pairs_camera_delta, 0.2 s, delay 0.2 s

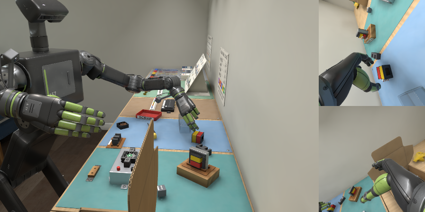R -173 18 606, 70 20 68, 67 14 -73, 96, tips 15 -12 123, 21 106 124, 4 106 125, -13 107 122, -28 104 102. L 161 85 1168, 57 77 29, 1 -35 94, 67, tips 15 -6 125, 24 -87 125, 6 -88 125, -10 -40 66, -21 -40 59. Base. Camera 551, 0 -94 -33

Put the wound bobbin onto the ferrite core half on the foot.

R: position x=+0 y=+0 z=+0 | L: position x=-5 y=+5 z=+12 rotation rx=-0.8 ry=+19.9 rz=+7.3 grip=+1 thumb thumb_x=+0 thumb_y=+0 thumb_z=+0 index index_x=+0 index_y=+0 index_z=+0 little little_x=+0 little_y=+0 little_z=+0 | base forward=+0 left=+0 turn_left=+0.0
